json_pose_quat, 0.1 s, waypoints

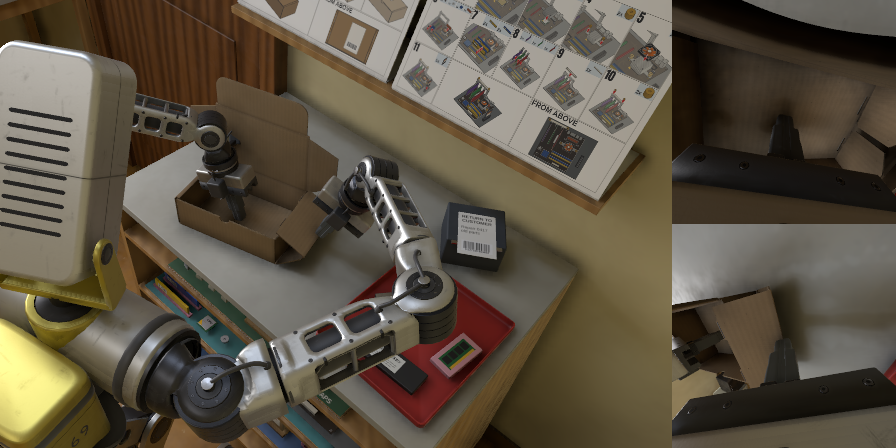R 505 -119 67, -3 44 -90, 7 -89 -44, 0. L 491 76 15, 3 -25 -97, 7 -97 25, 0. Base. Camera -213 -483 929, 63 29 -72, 49 -87 7
{"right": {"position": [0.505, -0.119, 0.067], "rotation": [0.226, -0.973, -0.036, 0.006], "gripper": 0.000}, "left": {"position": [0.491, 0.076, 0.015], "rotation": [0.125, 0.991, 0.037, 0.010], "gripper": 0.000}, "base": [0.000, 0.000, 0.000]}

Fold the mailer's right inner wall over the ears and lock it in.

{"right": {"position": [0.505, -0.112, 0.071], "rotation": [0.231, -0.972, -0.037, 0.011]}, "left": {"position": [0.491, 0.075, 0.000], "rotation": [0.124, 0.992, 0.037, 0.007]}}
